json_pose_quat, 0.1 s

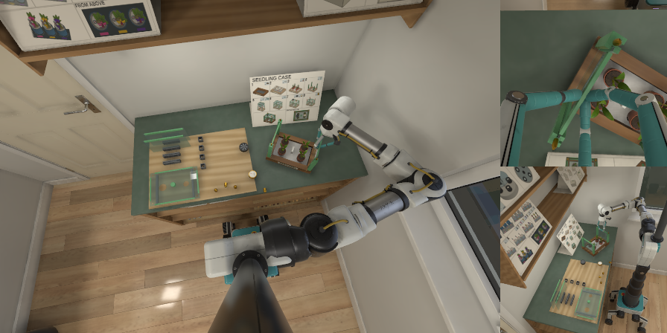R 441 -451 170, -4 0 -100, 50 86 -2, 2, tips 0 -8 196, 5 5 196, -5 5 195. Base. Camera 34 -21 1105, 36 -5 -93, -17 -99 -1
{"arm": {"position": [0.441, -0.451, 0.170], "rotation": [0.020, -0.260, -0.965, 0.007], "gripper": 0.002, "thumb": [0.000, -0.008, 0.196], "index": [0.005, 0.005, 0.196], "middle": [-0.005, 0.005, 0.195]}, "base": [0.000, 0.000, 0.000]}

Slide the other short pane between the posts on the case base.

{"arm": {"position": [0.442, -0.451, 0.170], "rotation": [0.021, -0.260, -0.965, 0.008], "gripper": 0.001, "thumb": [0.000, 0.005, 0.191], "index": [-0.003, -0.004, 0.192], "middle": [0.004, -0.005, 0.190]}}
